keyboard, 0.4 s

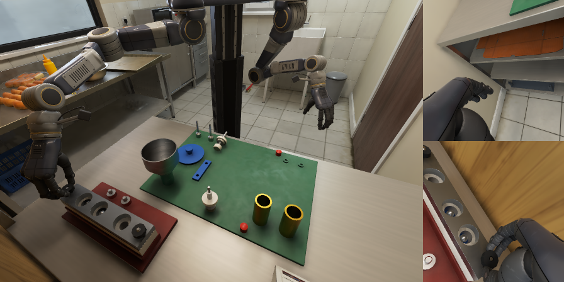R -415 398 325, 0 100 0, 1 0 -100, 22, tips 15 29 124, 24 66 125, 6 66 125, -9 40 62, -21 39 56. L 433 488 735, -2 100 9, -26 -9 96, 96, tips 15 12 123, 21 -106 124, 4 -106 125, -13 -107 122, -28 -104 102. Base. Camera 1321, -3 63 78, 100 6 0

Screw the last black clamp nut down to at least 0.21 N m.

R> d1 e24 x15 thumb -1 -5 1 index 0 2 1 middle 0 2 1 ring -1 0 -4 little -1 1 -3
